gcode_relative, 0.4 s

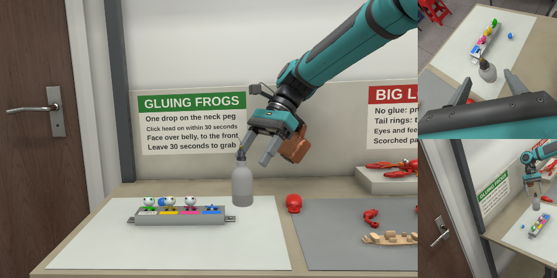R 571 158 908, -23 64 -73, 94 34 0, 72. Camera -199 451 1122, 95 -24 -20, -25 -97 -5

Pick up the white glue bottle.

G91 G1 X-7.4 Y18.8 Z-28.7 A0.0 B0.0 C0.0 S64.0
